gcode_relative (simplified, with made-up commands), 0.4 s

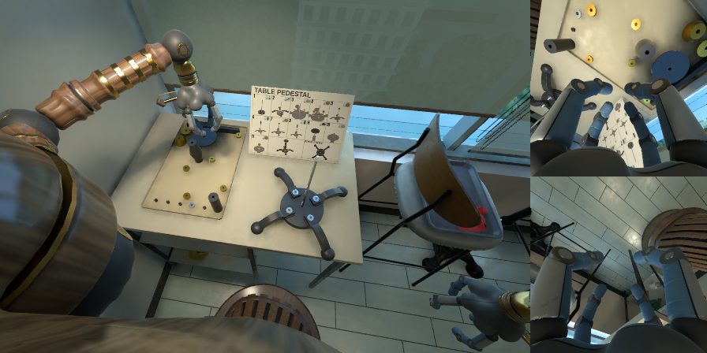R 304 -499 934, 0 0 -100, 0 100 0, 80, tips 0 -50 179, 50 0 179, 0 50 179, -50 0 179. L 623 427 1091, -8 -11 -99, -1 99 -11, 37, tips 0 29 179, 28 0 178, 0 -28 179, -29 0 179. Base. Camera 101 21 1702, 52 17 -84, 31 -95 0

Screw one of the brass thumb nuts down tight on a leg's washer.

T1 G91 G1 X0.0 Y0.3 Z0.2 A0.0 B0.0 C0.0 S79.4
T2 G91 G1 X-25.2 Y97.6 Z-37.3 A-1.0 B1.9 C18.0 S37.5
